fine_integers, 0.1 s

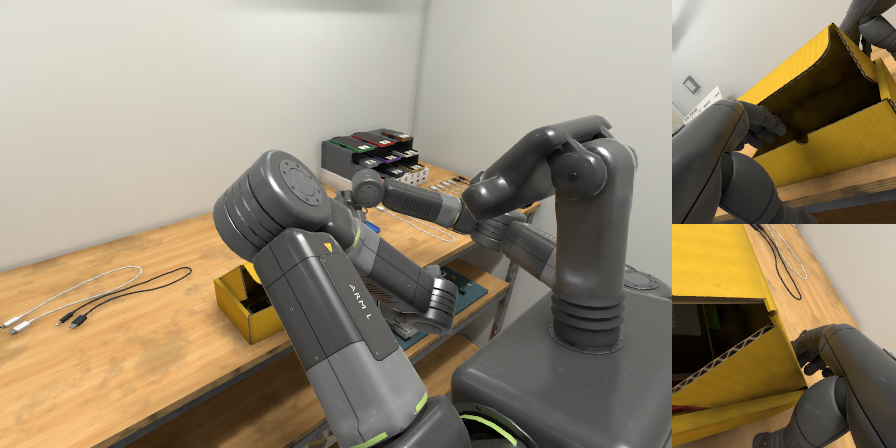R 654 -48 867, 11 13 -99, 63 76 17, 76, tips 15 1 124, 21 92 125, 4 93 125, -12 93 122, -28 94 108. L 464 47 898, 54 18 -82, -78 -26 -57, 86, tips 15 3 124, 21 -97 125, 4 -97 125, -13 -98 122, -28 -98 105. Base. Camera 7 422 1384, 67 -58 -47, -65 -76 3
65449,-4775,86688,10465,28843,2474,7620,1487,130,12432,2097,9229,12517,363,9271,12514,-1218,9310,12185,-2793,9376,10754,46387,4679,89771,-21188,15211,-4869,8553,1461,337,12429,2127,-9700,12494,412,-9731,12528,-1264,-9761,12175,-2769,-9805,10513,0,0,0

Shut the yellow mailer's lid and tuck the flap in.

65419,-4723,86712,10450,28849,2464,7608,1495,141,12435,2137,9122,12544,367,9288,12516,-1215,9328,12184,-2783,9388,10790,49645,5642,88106,-21658,15545,-4453,8607,1474,368,12425,2123,-9718,12490,386,-9759,12527,-1260,-9758,12178,-2776,-9807,10512,-23,-2,0
